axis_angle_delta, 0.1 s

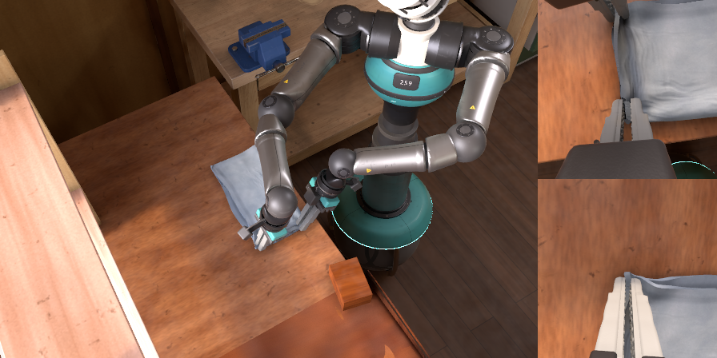R 542 -268 17, 0 -26 -96, -71 -68 18, 4. L 461 -182 19, 28 -36 -89, -75 -66 3, 7. Camera 1193 5 1350, -52 -19 -83, -27 96 -5

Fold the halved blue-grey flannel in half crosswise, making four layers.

right position: 0.5 0.0 1.1; rotation: 0.68 -0.73 0.00 1.6; gripper: 0.4
left position: 0.4 0.1 1.0; rotation: 0.51 0.86 -0.08 0.5; gripper: 0.8
